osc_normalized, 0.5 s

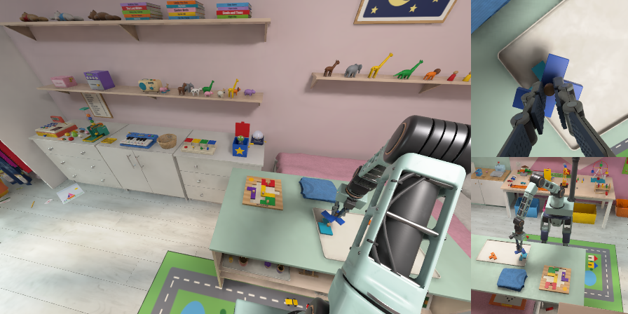R 525 -263 126, 13 -5 -99, -36 -93 1, 14. Base. Camera 5 150 811, 78 14 -61, 17 -98 0

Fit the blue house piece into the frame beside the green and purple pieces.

[0.219, 0.737, 0.004, -0.002, 0.001, 0.448, 0.85, 0.000, 0.000, 0.000]
